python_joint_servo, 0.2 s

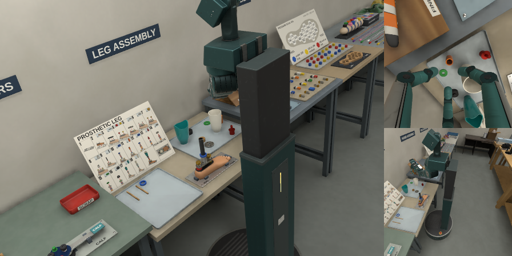R joints 42 54 54 -13 -70 -160, 528 -433 193, 0 0 -100, -48 88 0, 47, tips 0 -32 153, 28 16 152, -28 16 153. Torso joints 657. Base. Camera -824 990 1119, 66 -57 -50, -70 -70 -14
arm.servo_j([0.730, 0.940, 0.937, -0.232, -1.218, -2.793])
arm.gripper.move(0.047)
arm.move_thumb(0.000, -0.032, 0.153)
arm.move_index(0.028, 0.016, 0.152)
arm.move_middle(-0.028, 0.016, 0.153)
torso.move(0.657)
base.move(0.000, 0.000, 0.000)

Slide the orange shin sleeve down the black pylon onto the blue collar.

arm.servo_j([0.730, 0.943, 0.949, -0.230, -1.232, -2.797])
arm.move_thumb(0.000, -0.032, 0.152)
arm.move_index(0.027, 0.015, 0.152)
arm.move_middle(-0.027, 0.016, 0.152)
torso.move(0.632)
